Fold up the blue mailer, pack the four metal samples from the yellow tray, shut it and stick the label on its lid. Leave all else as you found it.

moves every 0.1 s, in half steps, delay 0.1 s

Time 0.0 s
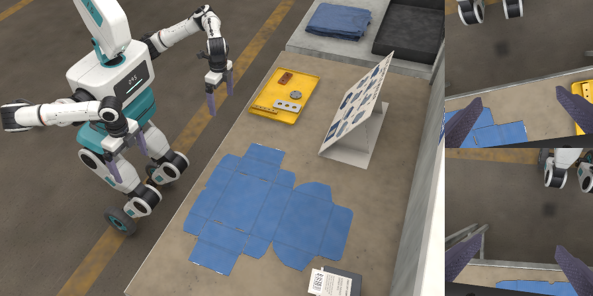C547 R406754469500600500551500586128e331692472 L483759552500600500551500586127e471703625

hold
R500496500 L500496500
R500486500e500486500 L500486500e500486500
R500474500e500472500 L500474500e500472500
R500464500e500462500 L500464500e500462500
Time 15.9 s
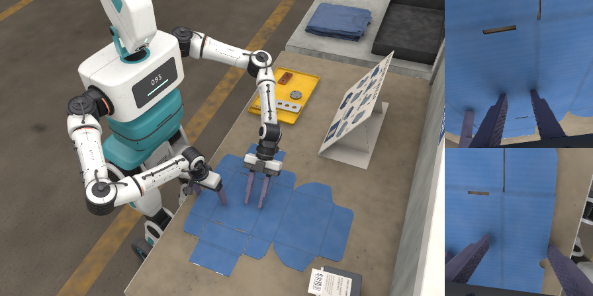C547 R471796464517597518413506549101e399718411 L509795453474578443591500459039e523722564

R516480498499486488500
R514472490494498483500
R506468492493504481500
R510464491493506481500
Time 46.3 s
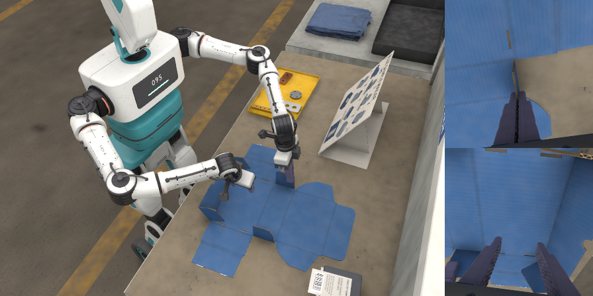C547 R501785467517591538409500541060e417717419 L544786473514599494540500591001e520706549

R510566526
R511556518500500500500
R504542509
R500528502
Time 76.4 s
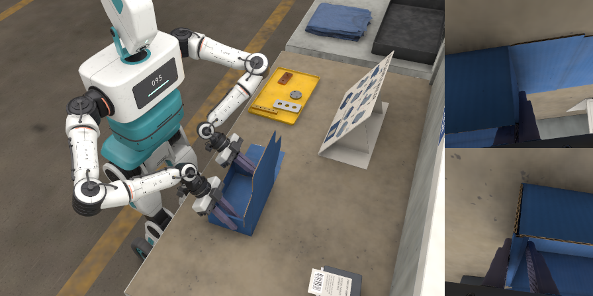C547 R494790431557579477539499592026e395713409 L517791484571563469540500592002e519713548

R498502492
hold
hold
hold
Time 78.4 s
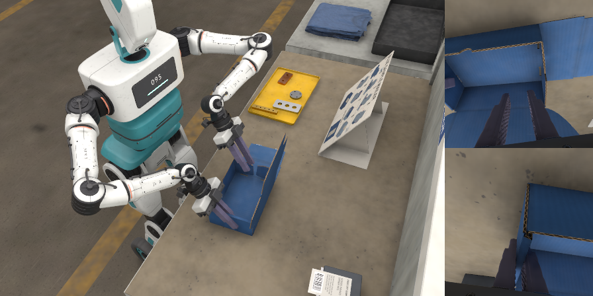C547 R494790430557579475539501592009e395713409 L506767472531589466544518588030e524699558

L487478435498512550500
L493488463497508530500
L501498485498502511500
hold
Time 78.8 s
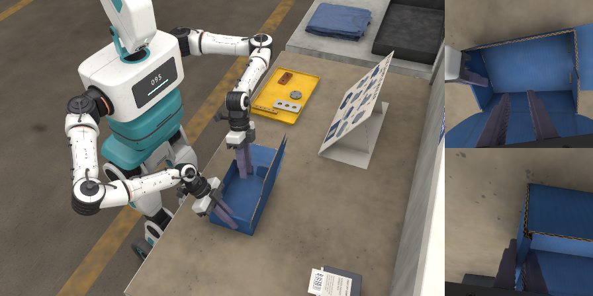C547 R494790430557579475539501592009e395713409 L504764463506593464543530585030e524701558

hold
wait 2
L503504497
L505506497
hold
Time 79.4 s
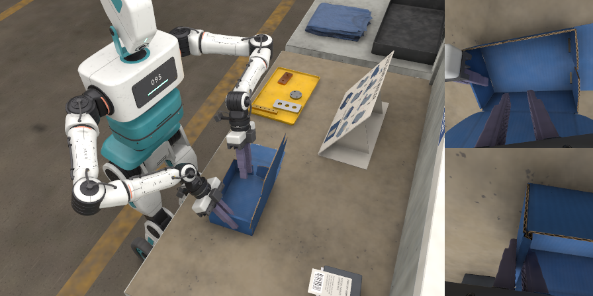C547 R494790430557579475539501592009e395713409 L504764463507593464543530585030e524701558

hold
hold
L494506465498500509470
L483512430495502515500
L476516407494502520500e477518438
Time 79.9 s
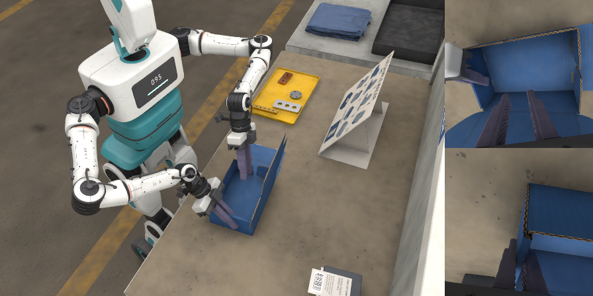C547 R494790430557579475539501592009e395713409 L503765458503593463542533585030e522703553

Re507506502 L473516397493502522500
L473516395493502522500
L475516403493502520500
L484524432494500516500
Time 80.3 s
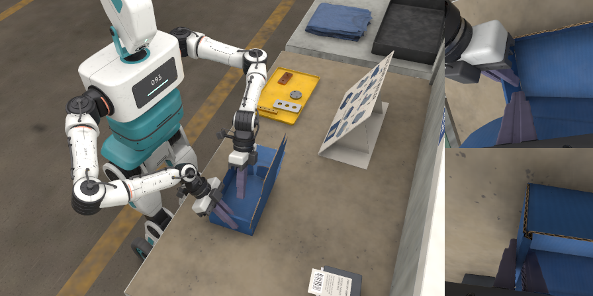C547 R494790429557579475539501592009e395712409 L496768437487590459537542583000e513708537

L495524460
L500526482497500503500
L501528494
L503528497
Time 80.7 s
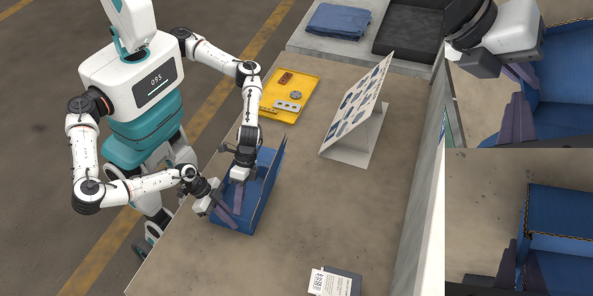C547 R494790429557579475539501592009e395712409 L494774430482588457535547581000e510713533

L504526499
L502526500
L503524497
L503528497
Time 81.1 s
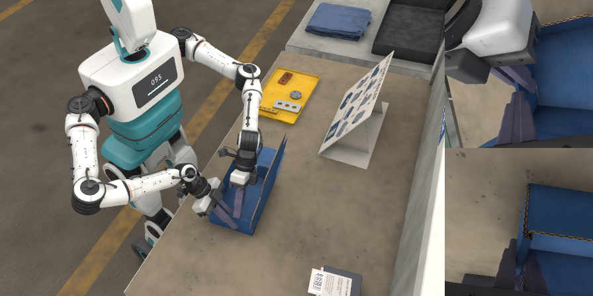C547 R494790429557579475539501592009e395712409 L494777430482588456535547581000e510715534

L504536499
L504540499
L504544499
hold
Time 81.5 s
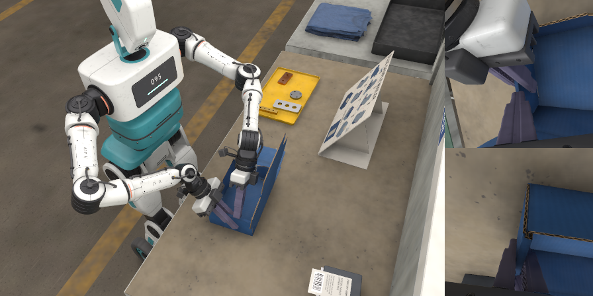C547 R494790429557579475539501592009e395712409 L494777430481587455535549580000e510716534

R502524500 L504544499
R502516500500500502505
R502510500
R502508500
